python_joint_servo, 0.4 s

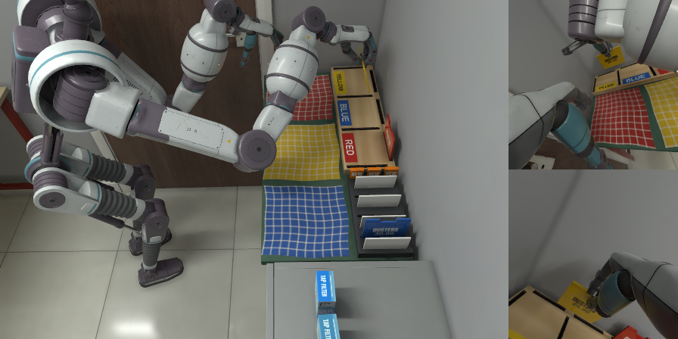R joints 84 27 -44 91 5 -85 57, 949 -206 198, 33 -14 -93, 85 -38 36, 0, tips 22 45 153, 30 65 155, 5 66 155. L joints 55 -23 -16 122 -28 -115 1, 654 -28 202, 0 0 -100, -100 0 0, 119, tips 21 14 152, 30 -130 154, 6 -130 154. Torso joints 423. Base. Camera 192 -1179 1125, 20 59 -78, 91 -41 -8
right.servo_j([1.460, 0.474, -0.763, 1.584, 0.084, -1.489, 0.993])
right.gripper.move(0.000)
right.move_thumb(0.022, 0.045, 0.153)
right.move_index(0.030, 0.065, 0.155)
right.move_middle(0.005, 0.066, 0.155)
left.servo_j([0.964, -0.403, -0.281, 2.123, -0.483, -2.006, 0.012])
left.gripper.move(0.119)
left.move_thumb(0.021, 0.014, 0.152)
left.move_index(0.030, -0.130, 0.154)
left.move_middle(0.006, -0.130, 0.154)
torso.move(0.423)
base.move(0.000, 0.000, 0.000)

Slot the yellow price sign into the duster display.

right.servo_j([1.493, 0.358, -0.807, 1.413, -0.004, -1.428, 1.044])
right.move_thumb(0.024, 0.062, 0.147)
right.move_index(0.029, 0.054, 0.151)
right.move_middle(0.006, 0.060, 0.153)
left.servo_j([0.965, -0.404, -0.281, 2.123, -0.483, -2.006, 0.012])
